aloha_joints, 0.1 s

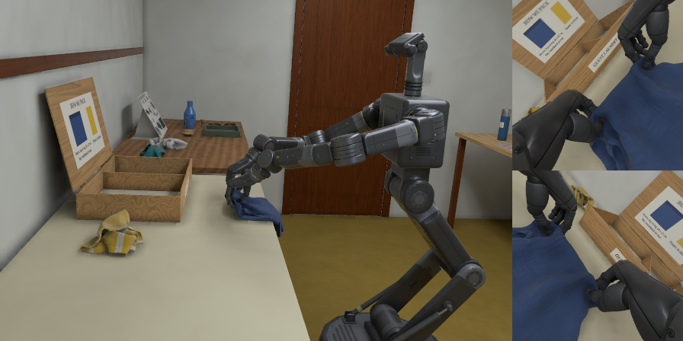R joints 55 20 -53 70 40 -53 15, 643 -90 868, 12 5 -99, 91 40 13, 0, tips 29 44 122, 21 59 127, 8 49 124, -12 47 121, -28 49 110. L joints 79 25 -99 69 58 -34 38, 644 86 867, 11 -5 -99, -90 41 -12, 0, tips 21 -48 120, 19 -64 127, 5 -57 126, -13 -51 122, -27 -53 109. Torso joints 324. Base. Camera 730 1899 1447, -8 -97 -24, -100 7 5
[1.386, 0.435, -1.729, 1.198, 1.015, -0.589, 0.663, 0.00, 0.021, -0.048, 0.120, 0.019, -0.064, 0.127, 0.005, -0.057, 0.126, -0.013, -0.051, 0.122, -0.027, -0.053, 0.109, 0.959, 0.349, -0.926, 1.213, 0.692, -0.926, 0.270, 0.00, 0.029, 0.044, 0.122, 0.021, 0.059, 0.127, 0.008, 0.049, 0.124, -0.012, 0.047, 0.121, -0.028, 0.049, 0.110, 0.324, 0.000, 0.000, 0.000]

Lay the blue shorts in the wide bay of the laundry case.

[1.382, 0.395, -1.723, 1.109, 1.067, -0.567, 0.600, 0.00, 0.021, -0.076, 0.102, 0.020, -0.035, 0.115, 0.005, -0.043, 0.119, -0.013, -0.051, 0.122, -0.027, -0.053, 0.109, 0.986, 0.316, -0.925, 1.128, 0.706, -0.889, 0.227, 0.00, 0.022, 0.078, 0.102, 0.018, 0.028, 0.113, 0.005, 0.040, 0.119, -0.012, 0.047, 0.121, -0.028, 0.049, 0.110, 0.324, 0.000, 0.000, 0.000]
